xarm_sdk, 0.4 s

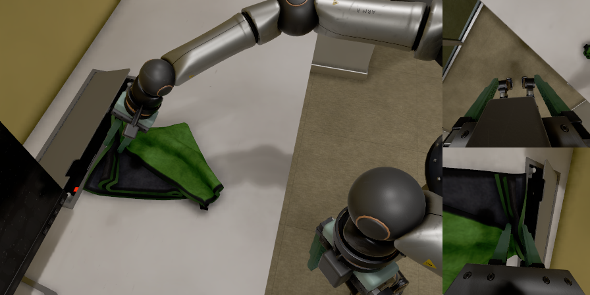R 611 -561 35, 44 -26 -86, 60 -63 49, 21. L 473 -31 213, 0 0 -100, 0 -100 0, 80. Camera 708 74 798, -30 -53 -79, -86 50 0
right.set_servo_cartesian([611.3, -561.1, 35.4, 150.2, -7.3, 47.4])
right.set_gripper_position(228)
left.set_servo_cartesian([473.0, -30.8, 212.8, 180.0, 0.0, 0.1])
left.set_gripper_position(850)

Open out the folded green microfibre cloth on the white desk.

right.set_servo_cartesian([614.7, -564.1, 42.4, 150.1, -7.3, 47.4])
right.set_gripper_position(379)
left.set_servo_cartesian([472.9, -30.9, 212.8, 180.0, 0.0, 0.0])
